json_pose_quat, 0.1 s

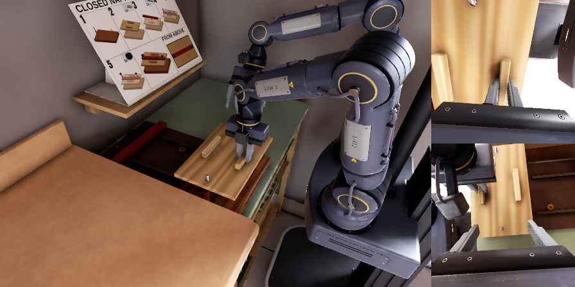R 430 49 215, 1 43 -90, 100 -2 0, 95. L 371 172 129, 0 0 -100, -100 2 0, 16. Base. Camera 161 797 680, 35 -71 -61, -89 -45 1
{"right": {"position": [0.430, 0.049, 0.215], "rotation": [0.155, -0.696, -0.683, -0.159], "gripper": 0.095}, "left": {"position": [0.371, 0.172, 0.129], "rotation": [0.000, 0.700, -0.714, 0.002], "gripper": 0.016}, "base": [0.000, 0.000, 0.000]}

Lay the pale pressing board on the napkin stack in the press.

{"left": {"position": [0.372, 0.172, 0.120], "rotation": [-0.003, 0.701, -0.714, 0.004], "gripper": 0.008}}
